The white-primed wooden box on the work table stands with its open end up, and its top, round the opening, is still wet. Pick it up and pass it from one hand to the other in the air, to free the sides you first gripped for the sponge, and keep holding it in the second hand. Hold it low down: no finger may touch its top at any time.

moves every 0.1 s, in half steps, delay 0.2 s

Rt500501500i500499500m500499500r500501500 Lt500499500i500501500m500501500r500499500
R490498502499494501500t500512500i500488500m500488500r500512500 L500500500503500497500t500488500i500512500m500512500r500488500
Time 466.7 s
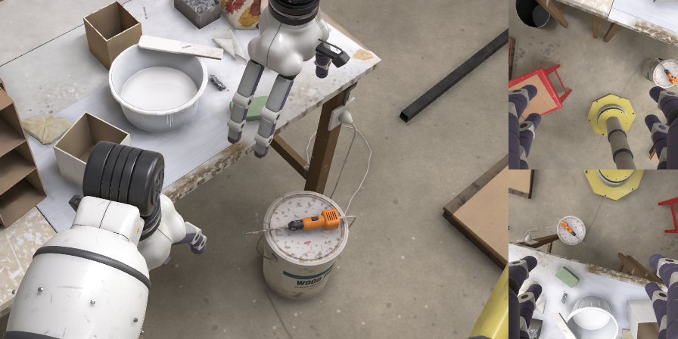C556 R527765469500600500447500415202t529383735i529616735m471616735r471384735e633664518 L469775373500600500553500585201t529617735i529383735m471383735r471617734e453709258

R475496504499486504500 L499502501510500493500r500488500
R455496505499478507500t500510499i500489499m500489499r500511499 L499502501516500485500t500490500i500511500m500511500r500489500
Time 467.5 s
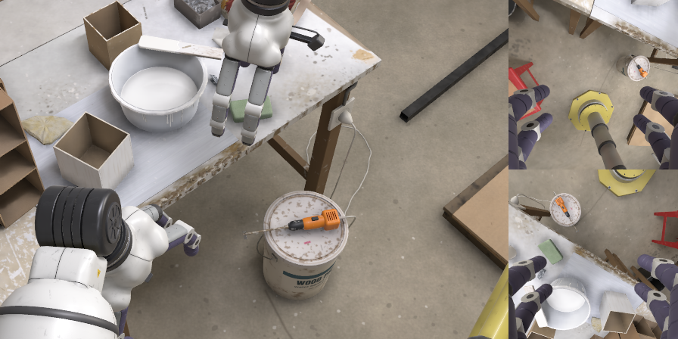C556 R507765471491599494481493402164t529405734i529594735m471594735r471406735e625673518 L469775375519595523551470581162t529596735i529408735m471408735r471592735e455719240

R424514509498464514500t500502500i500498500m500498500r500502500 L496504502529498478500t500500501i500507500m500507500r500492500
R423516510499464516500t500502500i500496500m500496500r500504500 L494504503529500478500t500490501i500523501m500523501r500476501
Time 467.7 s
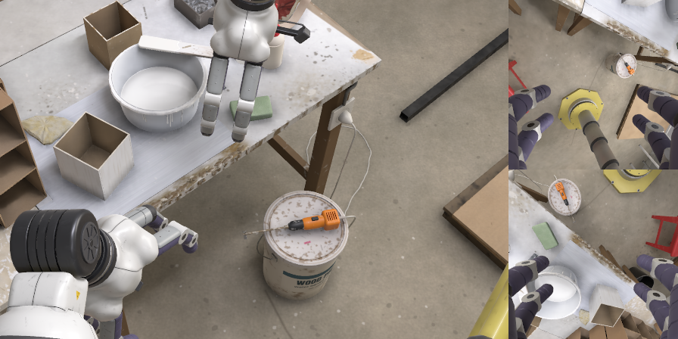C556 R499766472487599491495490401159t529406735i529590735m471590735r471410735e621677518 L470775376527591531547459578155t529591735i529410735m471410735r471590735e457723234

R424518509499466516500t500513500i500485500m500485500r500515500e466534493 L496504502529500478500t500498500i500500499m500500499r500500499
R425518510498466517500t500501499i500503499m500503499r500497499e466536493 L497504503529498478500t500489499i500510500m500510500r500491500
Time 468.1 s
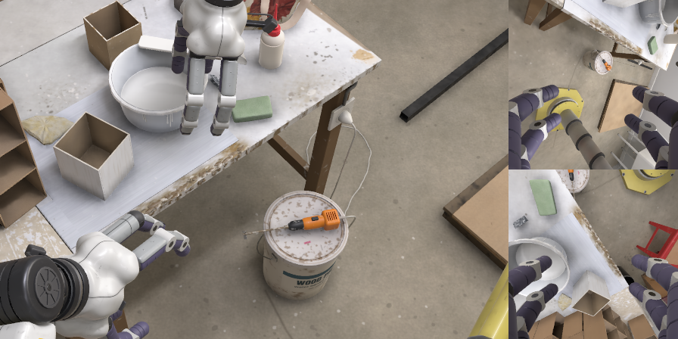C556 R483769474482597485523489403138t529415735i529579735m471579735r471421735e612685516 L470776377540578548540438568139t529585735i529420735m471420735r471580735e460731224

R424522511496466516500t500498500 L496506504527498476500e520532461
R427524508498466517500 L497506503528498479500m500496500
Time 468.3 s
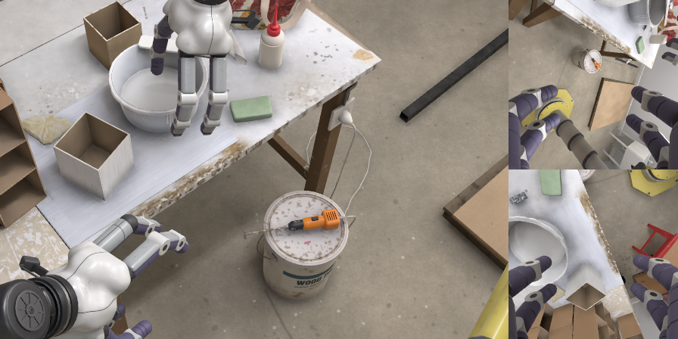C556 R475771475480596480537489408154t529410734i529589734m471589734r471411734e607691515 L470776378546570555534429562144t529586735i529416735m471416735r471584735e462736220

R428522510499464518500 L499506504529500478500
R428522510499466516500 L499508504529500478500
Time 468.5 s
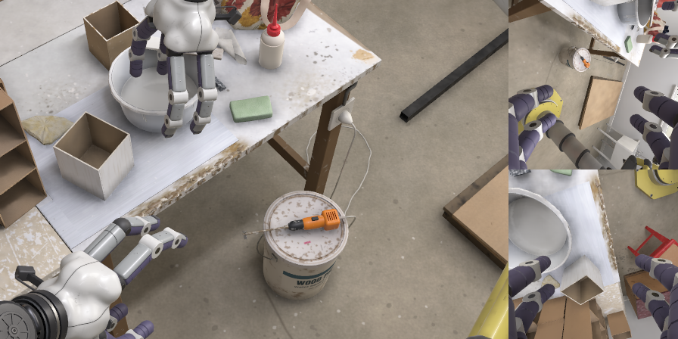C556 R469773476479595477546489412155t529409734i529590734m471590734r471410734e605693514 L469776379550563560529423557149t529588735i529413735m471413735r471587734e463737218

R431522510499466516500 L497510503527498476500
R432522508499466516500 L499508504526498478500
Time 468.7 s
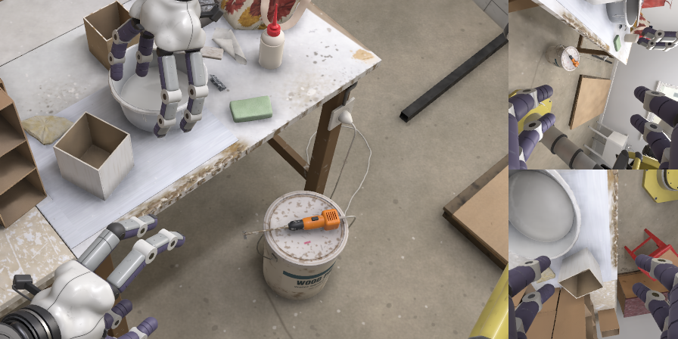C556 R460776477478593472561491421155t529409734i529590734m471590734r471410734e597701509 L470776380555550566522414547149t529588735i529413735m471412735r471587734e466743214

R434520510499466516500 L500506506527498476500
R438518508499468513500 L499506507525500479500
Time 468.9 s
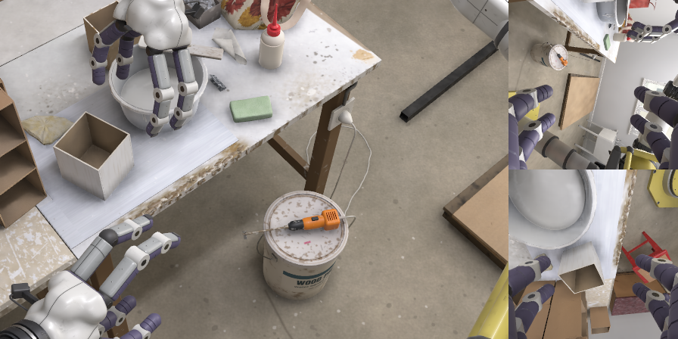C556 R454778477477592467571493430155t529409734i529590734m471590734r471410734e590706504 L470776380559540571515409539149t529588735i529412735m471412735r471587734e468748213

R445516506500472511500 L499508504522500482500
R461510504502480510500 L500506503516500485500
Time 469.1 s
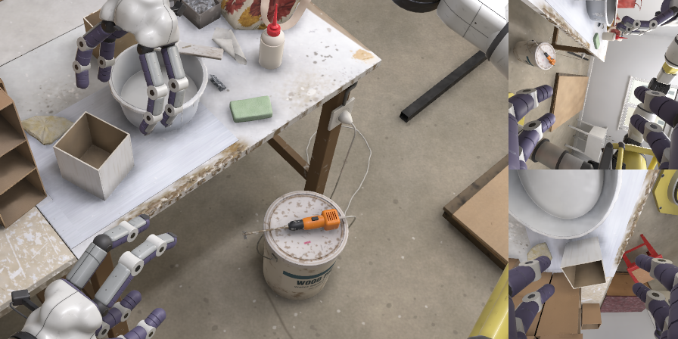C556 R447780478478590463580495441155t529409734i529590734m471590734r471410734e583711496 L470776381561529574508405530150t529588735i529412735m471412735r471587734e469753212

R472506504503486508500 L503504503514498488500
R480504504503494506500
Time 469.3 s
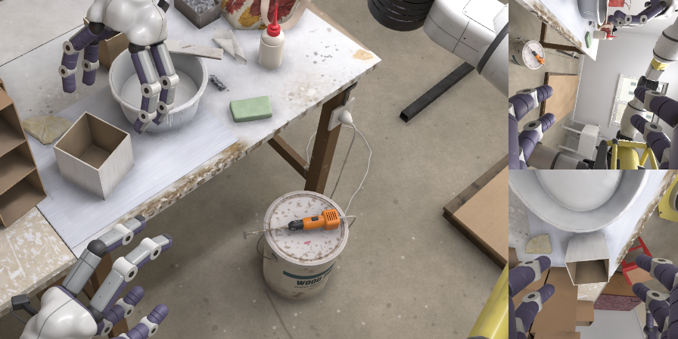C556 R443781478479589460585497448155t529409734i529590734m471590734r471410734e576713488 L470776381563521575503403524150t529588735i529412735m471412735r471587734e470756213

L501500501503500497500
R497498500503502503500 L500498500501500499500
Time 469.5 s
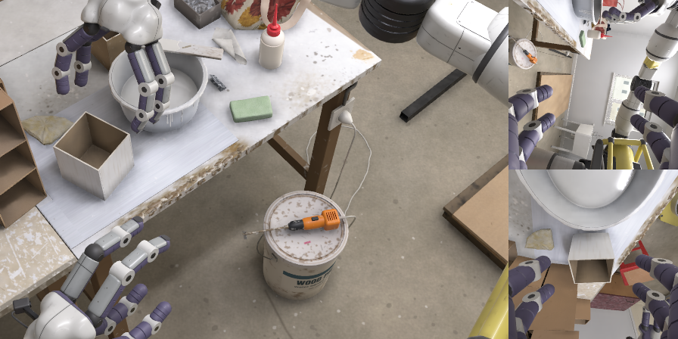C556 R441781479479589459587499451155t529409734i529590734m471590734r471410734e574714484 L470777382563516576500402521150t529588735i529412735m471412735r471587734e471758212

hold
hold
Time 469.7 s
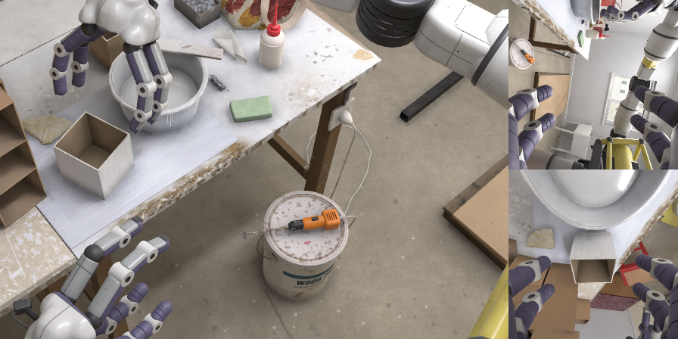C556 R441781479478589460587499451155t529409734i529590734m471590734r471410734e573714484 L470776381563516576500402521150t529588735i529412735m471412735r471587734e470759213

R497500500500500500500
R499500501
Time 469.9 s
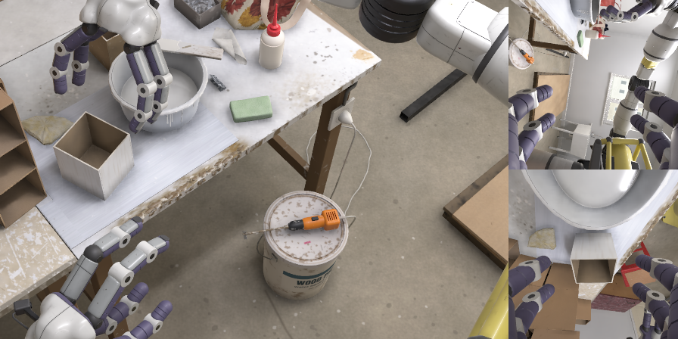C556 R441781479477589461587500451155t529409734i529590734m471590734r471410734e575713486 L470776382563515576499402520150t529588735i529412735m471412735r471587734e471759212

R499504499
R497520492 L501502501507500495500
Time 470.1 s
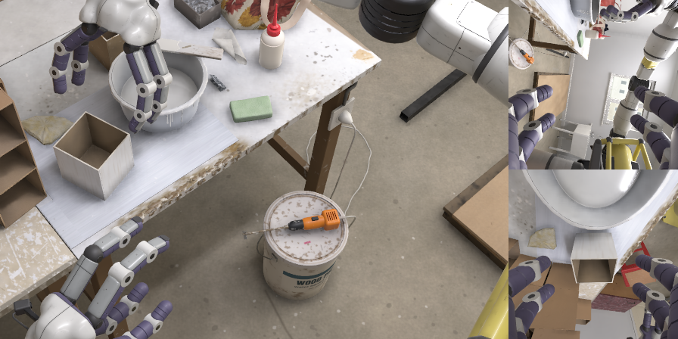C556 R441781479478589461587500451155t529409734i529590734m471590734r471410734e575713486 L470776382563515576499402520150t529588735i529412735m471412735r471587734e471759212

R494544483 L502504504512500490500
R488570472 L500508506519500482500
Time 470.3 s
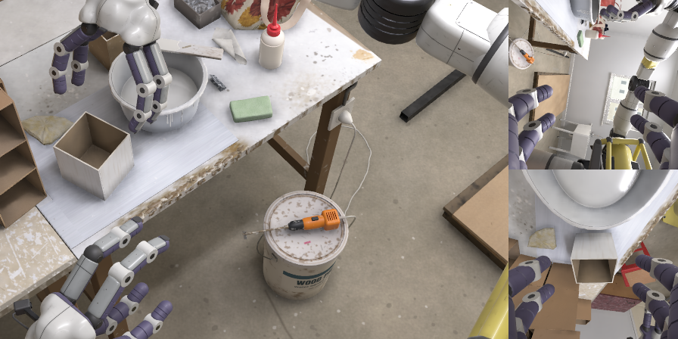C556 R441782479478589461587500451155t529409734i529590734m471590734r471410734e574714485 L470776382563515576499402520150t529588735i529412735m471412735r471587734e471759212

R482584467 L500508506525500479500e512552517
R480586465 L502508507526500478500
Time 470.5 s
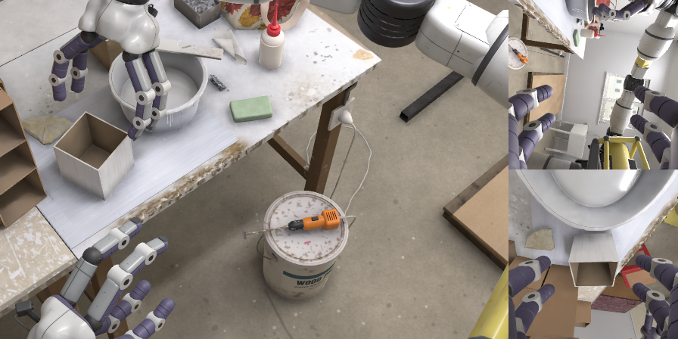C556 R440789476478589461587500451155t529409734i529590734m471590734r471410734e574718485 L470776382564506577494401513150t529588735i529412735m471412735r471587734e472764214

R480584465t500507500i500494500m500494500r500506500 L502508507526500478500
R482580467t500508501i500493501m500493501r500507501 L502508510527500476500
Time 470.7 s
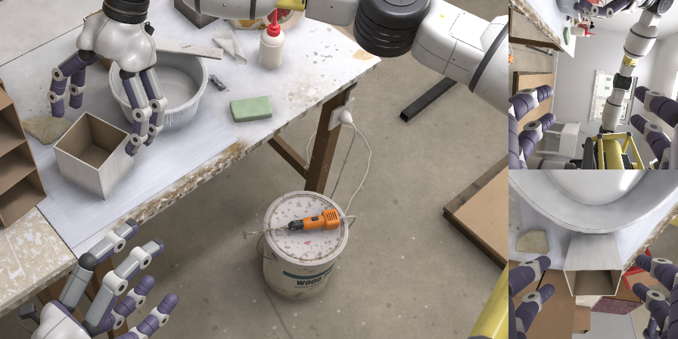C556 R438796473478589460587500451155t529409734i529590734m471590734r471410734e573720483 L470776382564497577488401506150t529588735i529412735m471412735r471587734e472766214

R483568474t500508500i500494500m500494500 L500508508527500476500
R486548479t500508500i500494500m500494500r500506500 L503508508527500476500
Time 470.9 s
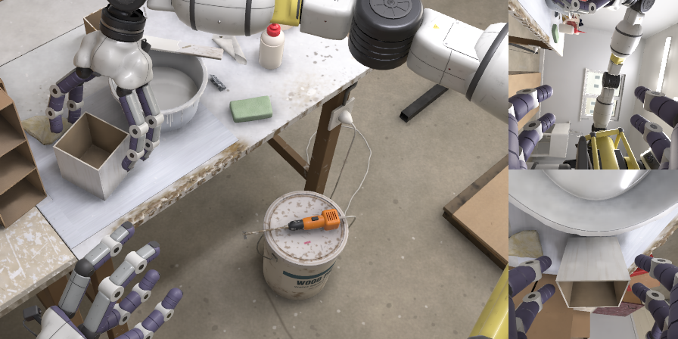C556 R436805469478589460587499451149t529413734i529587734m471587734r471413734e570725480 L470776383563485576481402497150t529588735i529412735m471412735r471587734e474772217

R491534486i500489500m500489500r500511500 L503506508526500478500
Rt500506500i500487500m500487500r500511500 L502506510523500481500
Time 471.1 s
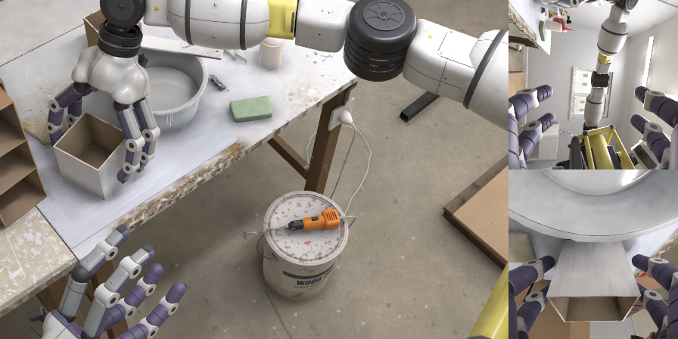C556 R435811467478589460587499451140t529418735i529583734m471583734r471416735e569729477 L470777384562473574473404488150t529588735i529412735m471412735r471587734e476780220

R499506499t500506500i500487500m500487500r500512500 L502506507521500484500e517548532
Rt500506500i500488500m500488500r500512500 L503504506516500485500
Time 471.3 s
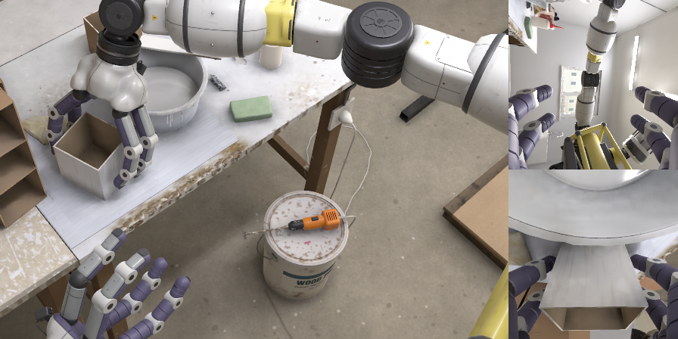C556 R434815465478589460587500451126t529423735i529575734m471575734r471425735e567731474 L470777385559460570465409478150t529588735i529412735m471412735r471587734e479789225

Rt500506500i500488500m500488500r500512500 L502502504511500488500
Rt500506500i500500501m500500501r500499500
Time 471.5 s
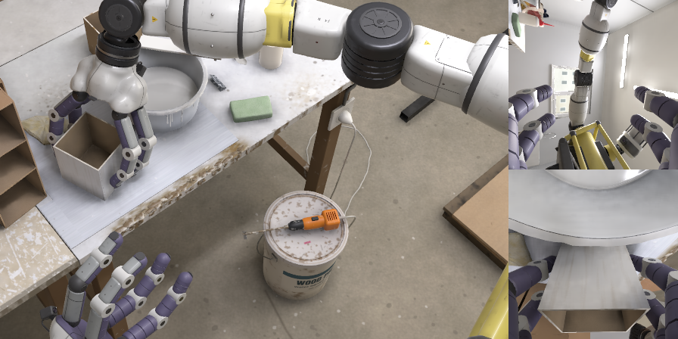C556 R434814465478589460587500451117t529426735i529569734m471569734r471430735e567731474 L470777385557454568461412473150t529588735i529412735m471412735r471587734e480792227

Rt500511500i500502500m500502500r500499500
R500500500t500502500i500494500m500494500r500506500
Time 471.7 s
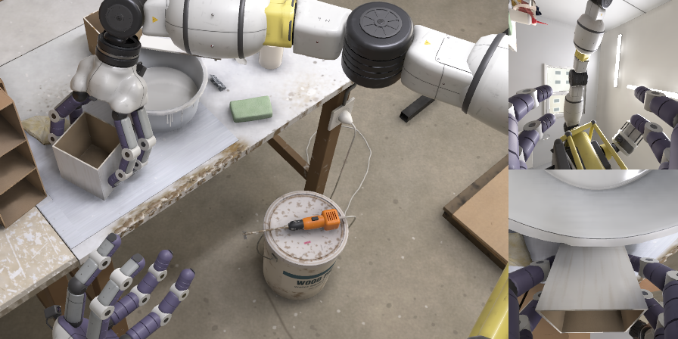C556 R434814465478589461587500451110t529430735i529566735m471566735r471431735e568731475 L470777385555450567458414470150t529588735i529412735m471412735r471587734e482795229

Rt500505499i500482498m500483498r500515499
R500494500t500510499i500473497m500473497r500522498 L501500501501500499500
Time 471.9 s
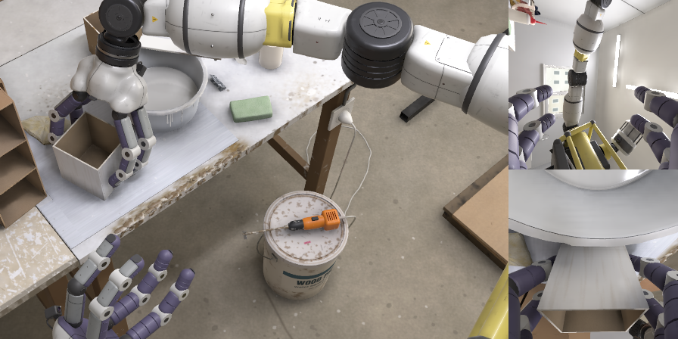C556 R434814465478589460587500451110t530433735i529569735m471568735r471431735e568731474 L470777385555450567458414470150t529588735i529412735m471412735r471587734e482795229

R501472496t500513499m500476497r500523498 L503500503507500495500
R502444489i500478497m500478497 L503502506512500490500
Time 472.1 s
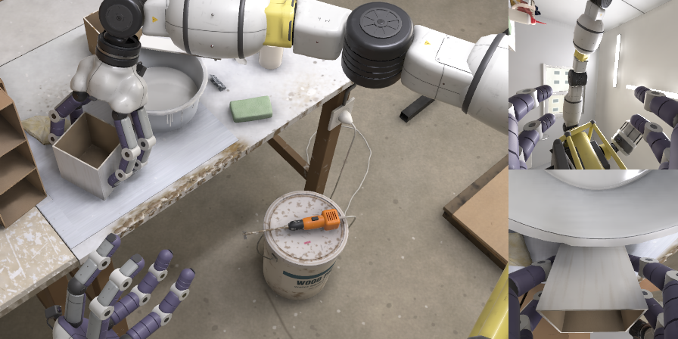C556 R434814465478589461587500451108t530431734i529564735m471565735r471432735e568731475 L470777385555450567458414470150t529588735i529412735m471412735r471587734e482796229

R506414479 L503504508519500485500
R512396470500502500500 L503506508525500479500
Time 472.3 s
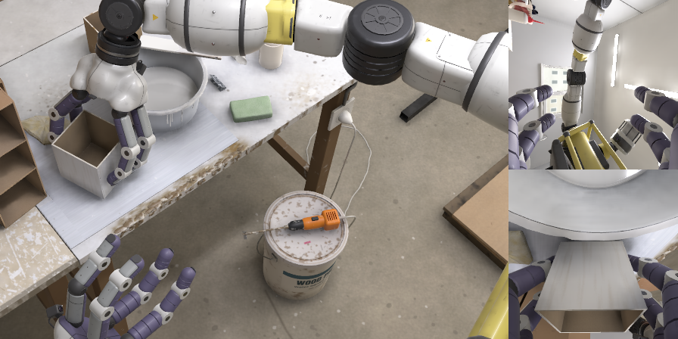C556 R434811465478589461587500451107t530431734i529564735m471564735r471432735e568730476 L470777386554447565456416468150t529588735i529412735m471412735r471587734e482797230

R518390463499504499500 L503508511527500476500
R524392457497506500500e533432547 L506506511527500476500
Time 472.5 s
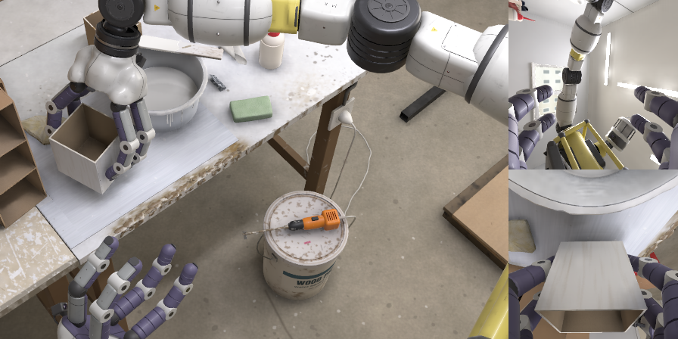C556 R435799461477589462586501450107t530431734i529564735m471564735r471432735e571723482 L470777386550438560450423461150t529588735i529412735m471412735r471587734e486804236

R526398448497508500500 L505504510529500478500
R532406442497508500500 L503504511527500476500
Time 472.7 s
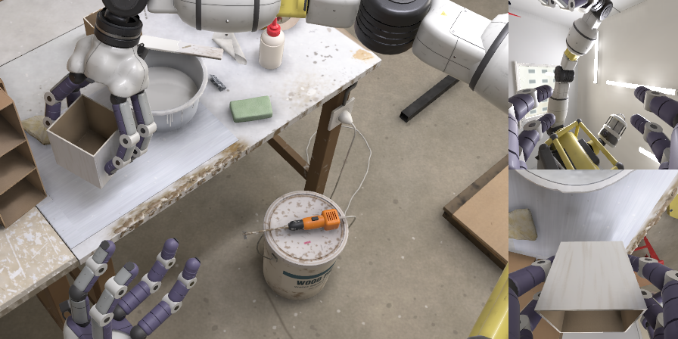C556 R436791458476590462585501448107t530431734i529564735m471564735r471432735e573719484 L470777387546431555446429455150t529588735i529412735m471412735r471587734e488807239

R536410432496508499500 L505506513527500476500e541552568
R541418426497508497500 L505504513527500476500e541548571
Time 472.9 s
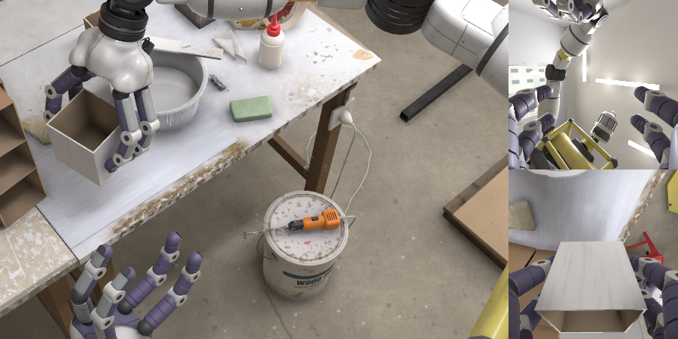C556 R440779451474589464583502444107t530431734i529564735m471564735r471432735e579708492 L470777388539421547440440448150t529588735i529412735m471412735r471587734e494816249

R544426421497508497500 L505502513527500476500e542544572
R548436416496508499500 L505504513527500476500e547544573
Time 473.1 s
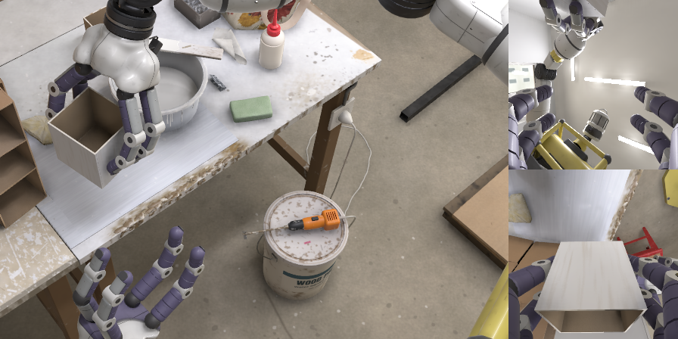C556 R444770444472589465581502441107t530431734i529564735m471564734r471432735e583702494 L470777389532414539435450443150t529588735i529412735m471412735r471587734e498820256

R550446413496508499500 L505502513527500476500e547540573
R553454407496508499500 L506504514527500476500e550536576
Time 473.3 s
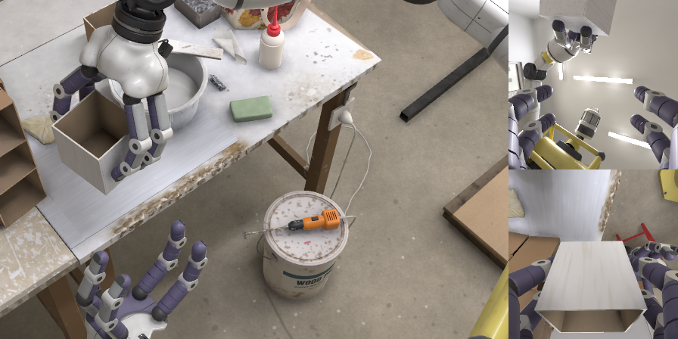C556 R448763435471589466578502438107t530431734i529564735m471564734r471432735e586696497 L471777389526408531432460438150t529588735i529412735m471412735r471587734e502824263

R553462402497508497500 L506500511529500478500e548532577
R556470402497508497500 L506500511527500476500e548528575
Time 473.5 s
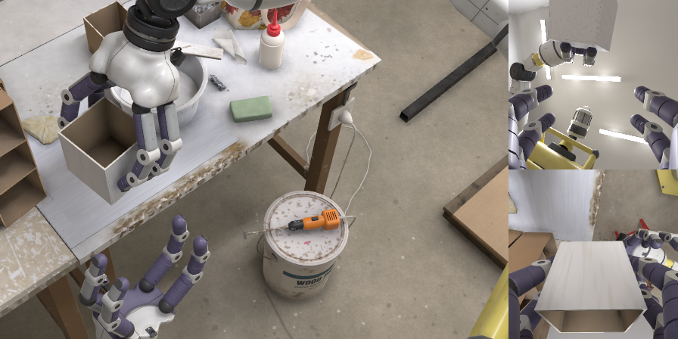C556 R452760429470589467576502435107t530431734i529564735m471564734r471432735e587694497 L471778390520405524430469436150t529588735i529412735m471412735r471587734e504826266

R554480403497508497500 L503500511525500479500
R554486403496506499500 L505500510519500482500
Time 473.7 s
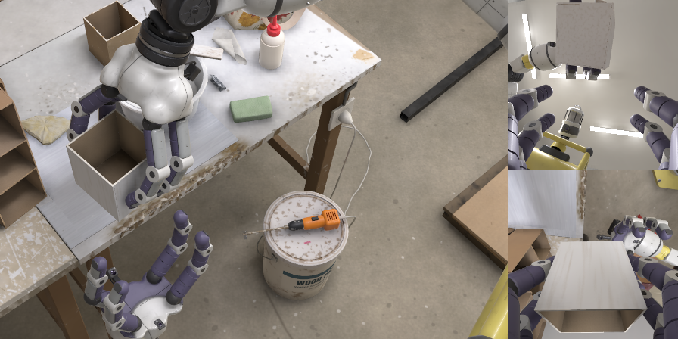C556 R458756418468589468574502432107t530431734i529564735m471564734r471432735e589688498 L471778391513402515428481433150t529588735i529412735m471412735r471587734e509830274

R549494412497506497500 L505500507515500487500
R541498423497504497500 L503500506512500490500
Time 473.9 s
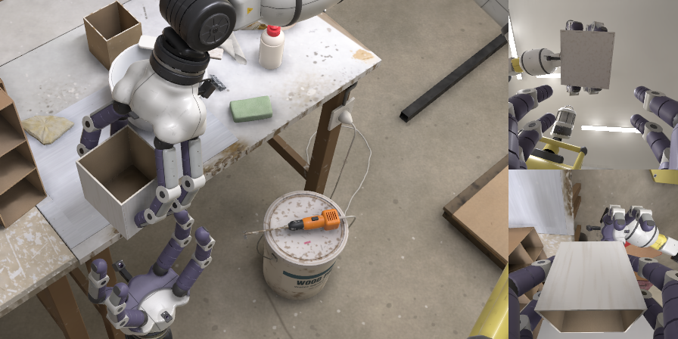C556 R465754406467589469570502429107t530431734i529564735m471564734r471432735e591681496 L471778392505400505427493432150t529588735i529412735m471412735r471587734e515832283

R530500444497502497500 L500500503
R520502461497502497500
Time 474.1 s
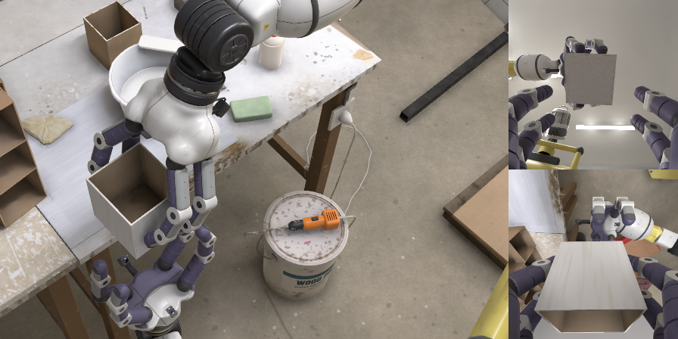C556 R468754400466589470569502427107t530431734i529564735m471564734r471432735e591680496 L471778392502400502427497432150t529588735i529412735m471412735r471587734e517833285

R509502481
hold
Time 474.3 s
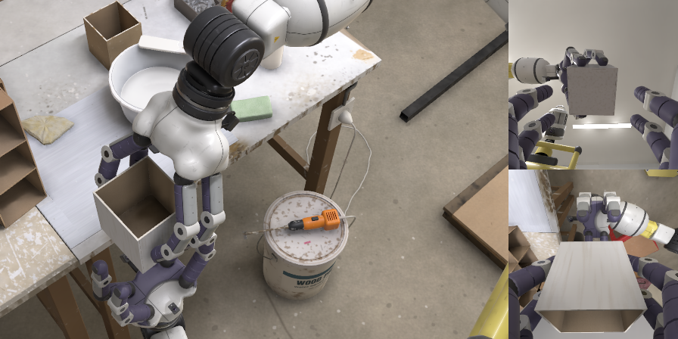C556 R471754394466589470568501427107t530431734i529564735m471564734r471432735e591677494 L471778392500400500427500432150t529588735i529412735m471412735r471587734e518833288

hold
R499498501
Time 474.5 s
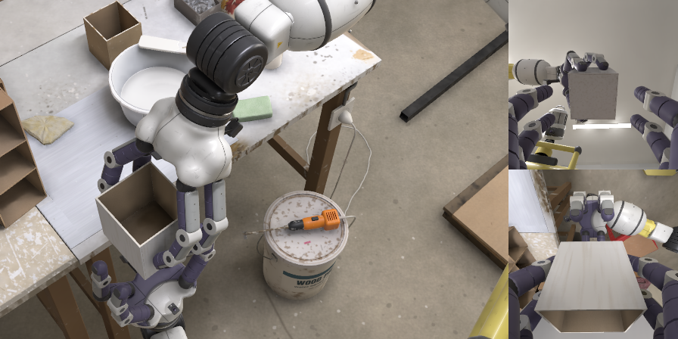C556 R472754393466589470567501426107t530431734i529564735m471564734r471432735e591677493 L471778392500400500427500432150t529588735i529412735m471412735r471587734e518833288

hold
hold
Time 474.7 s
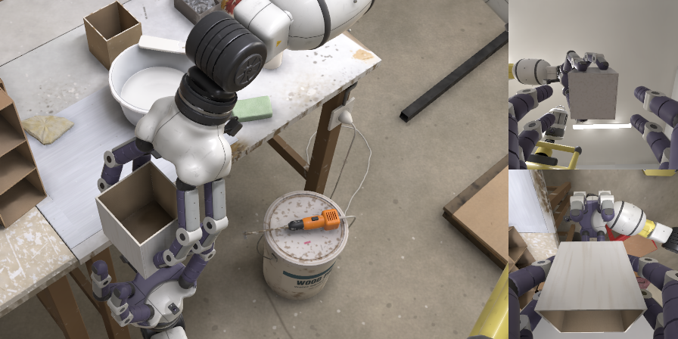C556 R472754393467589469568500426107t530431734i529564735m471564734r471432735e591677493 L471778392500400500427500432150t529588735i529412735m471412735r471587734e518833288

hold
hold
R500498497 L500480503500502500500
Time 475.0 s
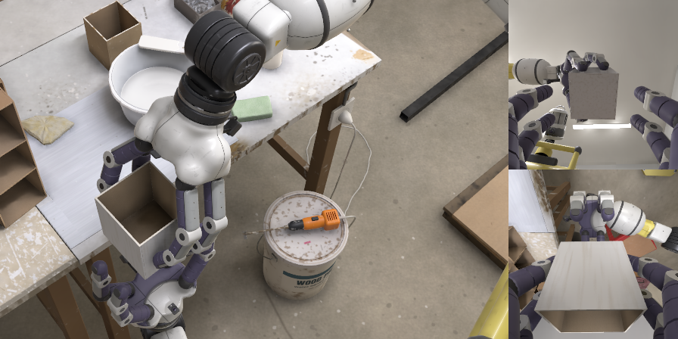C556 R472754393467589469568500427107t530431734i529564735m471564734r471432735e591677493 L471778392500400500427500432150t529588735i529412735m471412735r471587734e518833288

L502458507t500493500i500504500m500504500r500495500
L500436506e487494488
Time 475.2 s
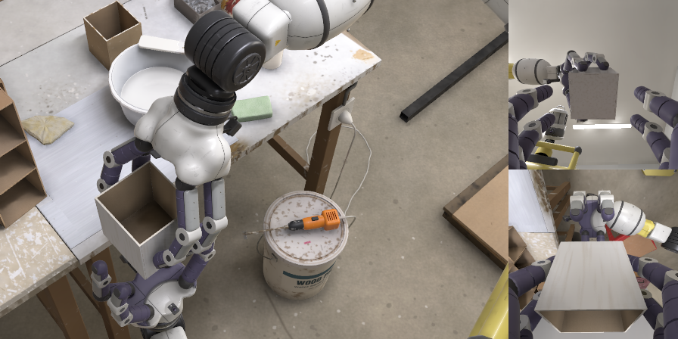C556 R472754393467589469568500427107t530431734i529564735m471564734r471432735e591677493 L471777392500400500426500432150t529588735i529412735m471412735r471587734e518833287

L500432503t500489500i500509500m500510500r500489500e484494482
L500440500t500492500i500511500m500512500r500487500e487496482
